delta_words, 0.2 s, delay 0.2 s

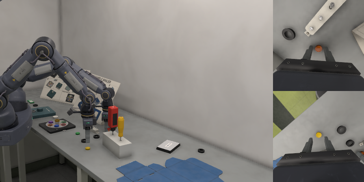R -232 591 1339, 0 100 0, -21 0 98, 41. L -153 635 1586, 0 100 0, 13 0 99, 41. Base. Camera 651, 1 24 97, 100 -4 0

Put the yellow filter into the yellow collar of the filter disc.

R right 0 tipaway 0 L down 1 near 1 tipaway 0 close 22 B500500500
